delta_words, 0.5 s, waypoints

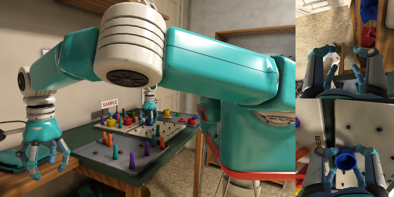R 10 326 1128, -1 100 1, 31 1 -95, 47, tips 0 -28 122, 31 0 123, 0 32 123, -29 0 123. L -252 251 453, 0 100 0, -100 0 -5, 60, tips 0 37 123, 37 0 123, 0 -37 123, -37 0 123. Base. Camera 363, 0 16 99, 100 -1 0

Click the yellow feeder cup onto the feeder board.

R right 16 up 67 away 37 open 17t500490501i508500500m500507500r490500500 L right 0 open 1t500501500i501500500m500500500r500500500 B500500500
